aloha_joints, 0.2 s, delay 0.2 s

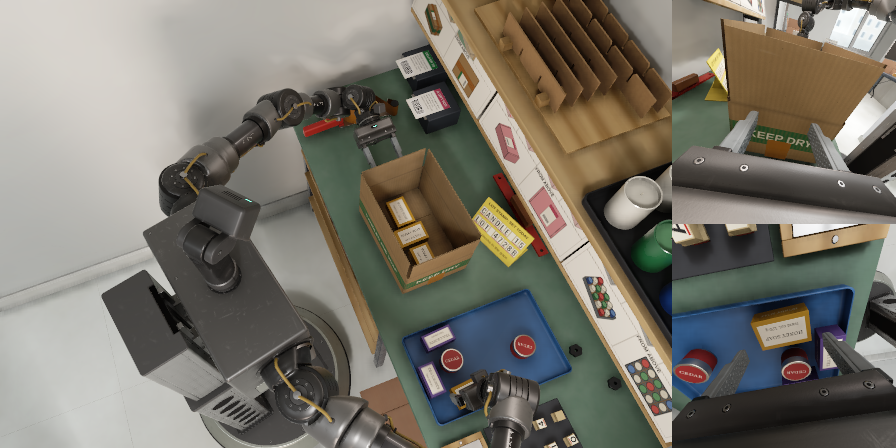R joints 106 69 -125 113 -61 5 -129, 421 -425 78, 3 20 -98, -99 15 0, 103. L joints 72 27 -133 36 84 70 -48, 591 184 138, -18 -96 -24, -98 18 0, 70. Torso joints 686. Base. Camera 60 -424 1535, 20 35 -91, 84 -55 -3
[1.260, 0.464, -2.317, 0.623, 1.458, 1.217, -0.835, 0.64, 1.856, 1.203, -2.180, 1.975, -1.056, 0.096, -2.255, 0.93, 0.686, 0.000, 0.000, 0.000]

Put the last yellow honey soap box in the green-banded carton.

[1.267, 0.464, -2.328, 0.625, 1.468, 1.208, -0.825, 0.64, 1.691, 1.176, -2.157, 1.907, -0.949, 0.032, -2.308, 0.93, 0.684, 0.000, 0.000, 0.000]
